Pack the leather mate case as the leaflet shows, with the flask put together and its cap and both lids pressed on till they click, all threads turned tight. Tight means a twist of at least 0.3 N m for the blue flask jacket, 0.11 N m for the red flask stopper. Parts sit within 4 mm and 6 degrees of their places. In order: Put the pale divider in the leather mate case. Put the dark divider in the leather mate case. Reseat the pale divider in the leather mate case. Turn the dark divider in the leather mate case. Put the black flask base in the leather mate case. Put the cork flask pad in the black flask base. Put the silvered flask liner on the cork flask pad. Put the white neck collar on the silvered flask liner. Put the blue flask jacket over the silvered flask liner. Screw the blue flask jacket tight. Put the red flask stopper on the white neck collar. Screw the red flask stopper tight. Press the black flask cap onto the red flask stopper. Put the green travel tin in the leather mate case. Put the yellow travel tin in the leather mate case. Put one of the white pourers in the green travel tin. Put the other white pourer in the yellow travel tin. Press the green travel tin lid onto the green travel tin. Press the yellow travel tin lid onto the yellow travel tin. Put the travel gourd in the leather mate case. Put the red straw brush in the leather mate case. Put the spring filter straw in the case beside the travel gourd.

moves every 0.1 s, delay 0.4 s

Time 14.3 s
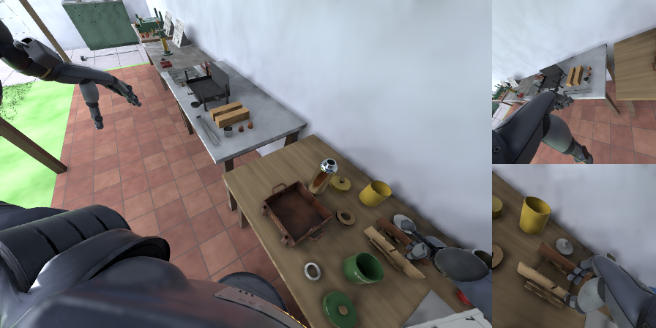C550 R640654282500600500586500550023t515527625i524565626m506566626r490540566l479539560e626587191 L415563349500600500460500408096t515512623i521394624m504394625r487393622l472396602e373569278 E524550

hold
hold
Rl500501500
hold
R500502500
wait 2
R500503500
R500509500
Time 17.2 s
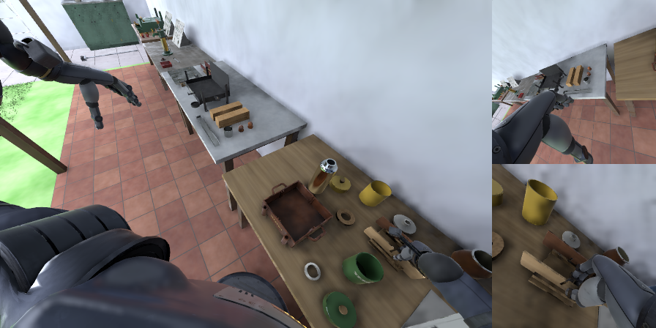C550 R640666282500600500586500550003t515537625i524555626m506555626r490540567l479539560e623595192 L415563349500600500460500408096t515512623i521394624m504394625r487393622l472396602e373569278 E524550

Rt501513496i499495498r500500497
Rm499493497r500500497l501501497
Rr500500497
Ri498494498r500500497l500500498
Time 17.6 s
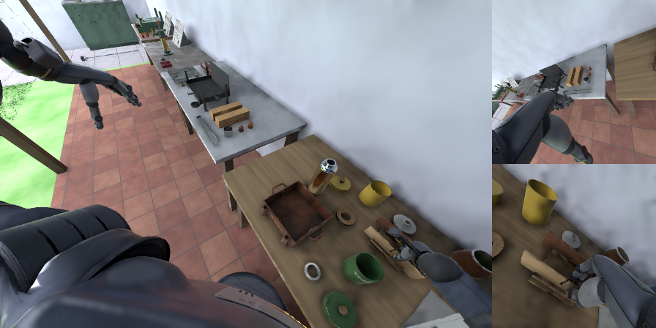C550 R640667282500600500586500550001t516539624i524555625m507554625r490540565l478539559e623595192 L415563349500600500460500408096t515512623i521394624m504394625r487393622l472396602e373569278 E524550

Rr500500497l500500498
R500499500
R500490500r500501497l500501498
R500480500
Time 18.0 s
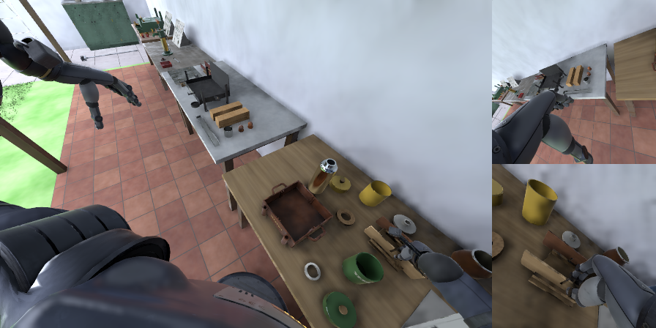C550 R640667282500600500586500550000t516539624i524555625m506555626r490540561l479540555e623595192 L415563349500600500460500408096t515512623i521394624m504394625r487393622l472396602e373569278 E524550

R499472501
R496468502m500493496r499501499l500501498
R484467508
R471469514e502503513
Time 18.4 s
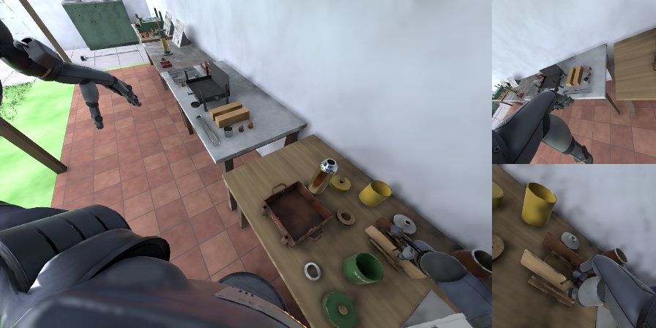C550 R640662282500600500586500550000t515539624i523555625m506554626r491541557l479541552e624592191 L415563349500600500460500408096t515512623i521394624m504394625r487393622l472396602e373569278 E524550

R460477520r500502499e497516522
R454487523
R452494524
R452496524499499500500
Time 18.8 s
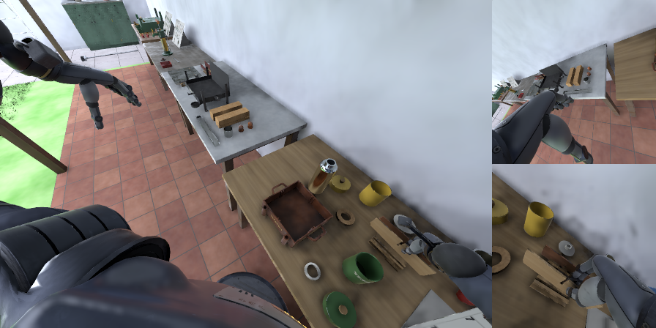C550 R635649285500600500586500550000t516539624i523555625m507554625r490542556l478542551e626589192 L415563349500600500460500408096t515512623i521394624m504394625r487393622l472396602e373569278 E524550

R451496524
R452496524e480524541
R452496524500500501500e479520542
R452496524e475518543
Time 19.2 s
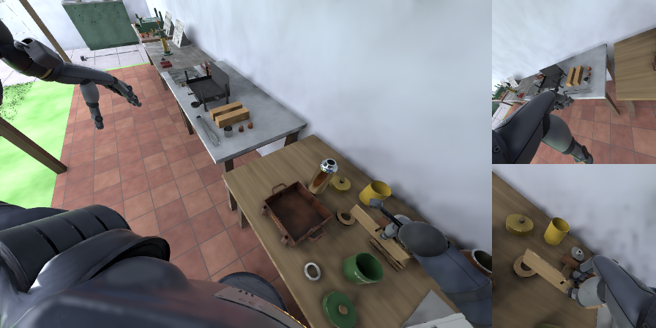C550 R615643294500600500586500551000t516539624i523555625m507554625r490543556l478542550e622600203 L415563349500600500460500408096t515512623i521394624m504394625r487393622l472396602e373569278 E524550

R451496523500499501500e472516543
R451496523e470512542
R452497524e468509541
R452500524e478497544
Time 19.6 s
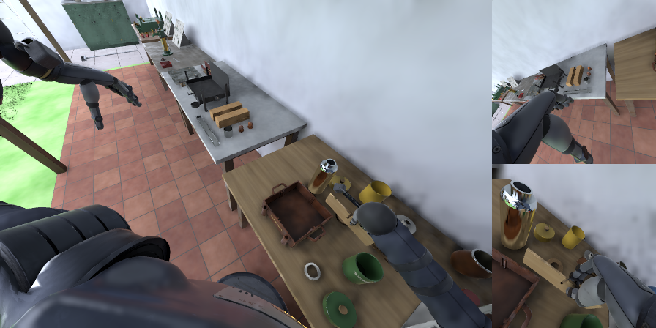C550 R593641305499600499586501551000t516539624i523555625m507554625r490543556l478542550e613611222 L415563349500600500460500408096t515512623i521394624m504394625r487393622l472396602e373569278 E524550

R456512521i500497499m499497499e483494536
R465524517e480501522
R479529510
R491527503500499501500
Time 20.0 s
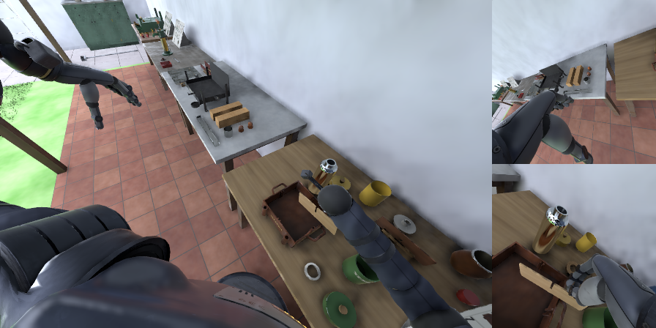C550 R572639316498600499586502552000t516543623i523553625m507551623r490543556l478542550e600617240 L415563349500600500460500408096t515512623i521394624m504394625r487393622l472396602e373569278 E524550

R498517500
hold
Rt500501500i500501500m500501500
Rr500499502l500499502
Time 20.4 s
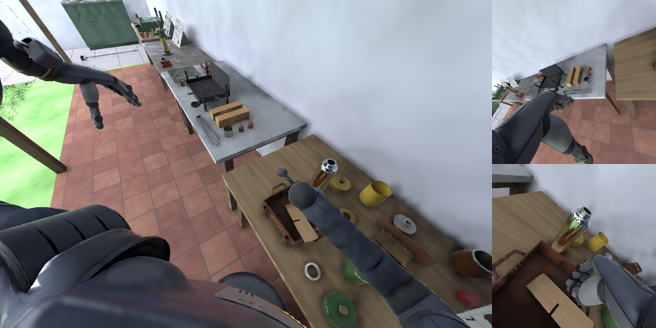C550 R559648322499600499586502552000t516544623i524553625m506551624r490543556l478542550e592617250 L415563349500600500460500408096t515512623i521394624m504394625r487393622l472396602e373569278 E524550

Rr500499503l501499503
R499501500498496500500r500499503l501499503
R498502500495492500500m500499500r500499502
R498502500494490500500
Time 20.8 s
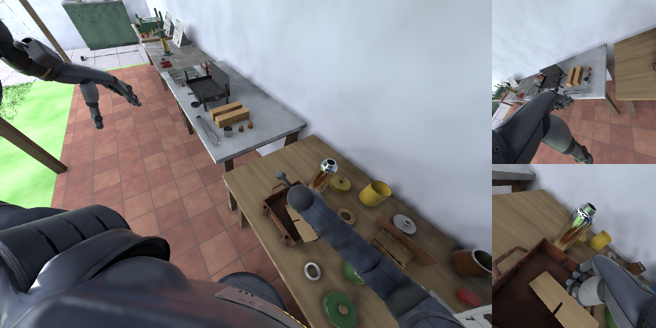C550 R558651322498600499585502552000t516543623i524554625m506552624r490543556l478542551e591618249 L415563349500600500460500408096t515512623i521394624m504394625r487393622l472396602e373569278 E524550

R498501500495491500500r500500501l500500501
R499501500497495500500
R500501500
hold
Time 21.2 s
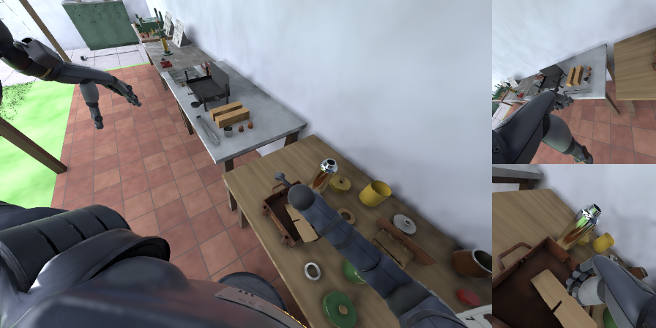C550 R558651322498600494581505559000t516543623i524554625m506552624r490541559l479541554e591617250 L415563349500600500460500408096t515512623i521394624m504394625r487393622l472396602e373569278 E524550

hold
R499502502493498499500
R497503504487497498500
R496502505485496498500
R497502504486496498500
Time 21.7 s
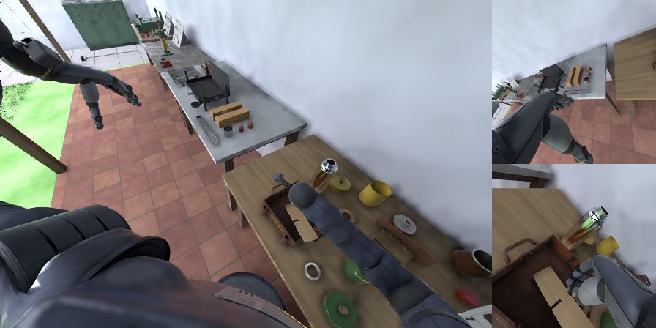C550 R557651322499599490577507564000t516543623i524554625m506552624r490542560l478541555e592616251 L415563349500600500460500408096t515512623i521394624m504394625r487393622l472396602e373569278 E524550

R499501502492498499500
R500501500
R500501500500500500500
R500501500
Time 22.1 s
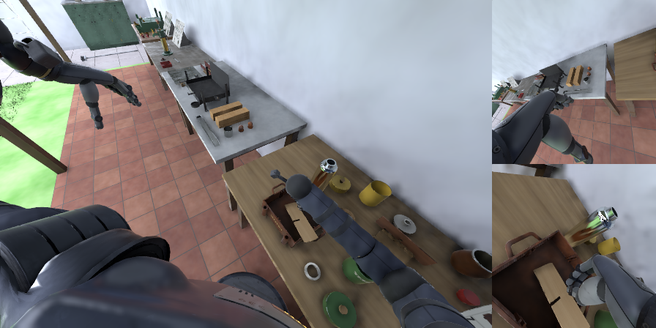C550 R557652322502597475574516565000t516543623i524554625m506552624r490542560l478541555e589614257 L415563349500600500460500408096t515512623i521394624m504394625r487393622l472396602e373569278 E524550

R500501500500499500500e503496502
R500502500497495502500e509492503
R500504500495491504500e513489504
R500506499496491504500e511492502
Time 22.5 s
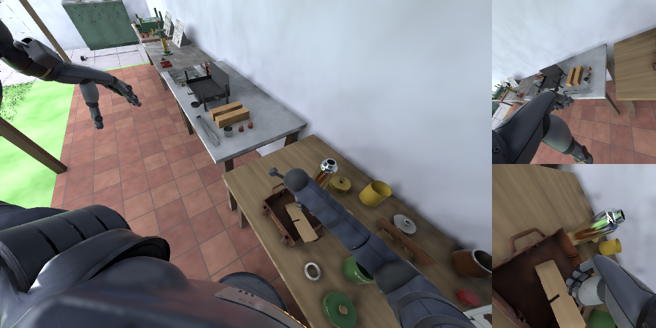C550 R556652323503595468573520565000t516543623i524554625m506552624r490542560l478541555e587613260 L415563349500600500460500408096t515512623i521394624m504394625r487393622l472396602e373569278 E524550

R501507499497493503500
R500509500498496502500
R500510500
R500507500
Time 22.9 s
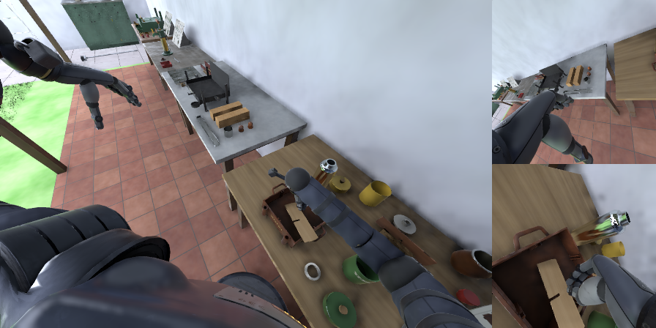C550 R556653322503593464568524569000t516543623i524554625m506552624r490542560l478541555e590610261 L415563349500600500460500408096t515512623i521394624m504394625r487393622l472396602e373569278 E524550

R500503500
hold
hold
R500493500
